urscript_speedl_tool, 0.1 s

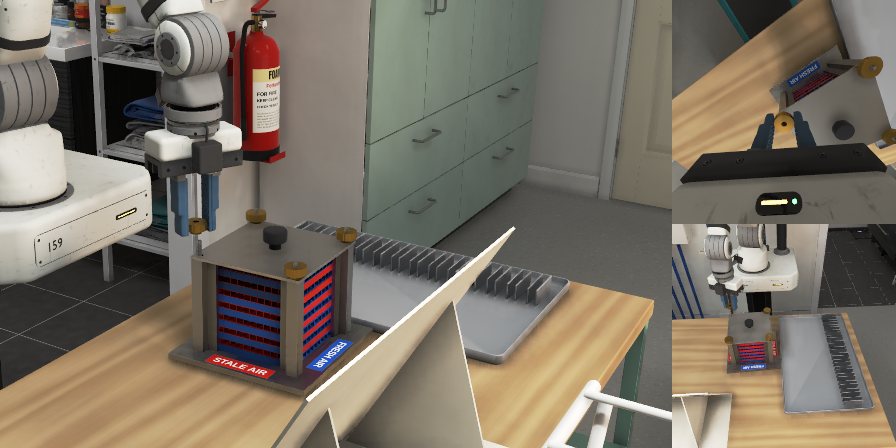R -163 459 1219, 0 100 0, 82 0 57, 27. Base. Camera 643, 1 35 94, 100 -3 0

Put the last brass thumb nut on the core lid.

speedl(in_tool([-0.019, -0.001, 0.016, 0.00, 0.00, 0.00]), a=5)
rq_move(215)
set_base([0.000, 0.000, 0.00])
